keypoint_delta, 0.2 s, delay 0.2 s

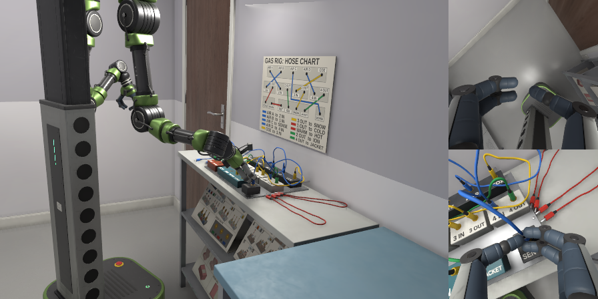R 124 422 1254, 66 73 16, 8 14 -99, 0, tips 0 -7 129, 12 8 131, -12 4 130. L -539 276 1965, -17 94 30, 94 24 -23, 16, tips 0 17 130, 12 -16 131, -12 -16 130. Base. Camera 1334, 1 24 97, 100 -3 0

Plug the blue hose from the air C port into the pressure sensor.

R500503500t500519485i500484489m500489492 L500500500504501500496499502t500500500i500501500m500501500
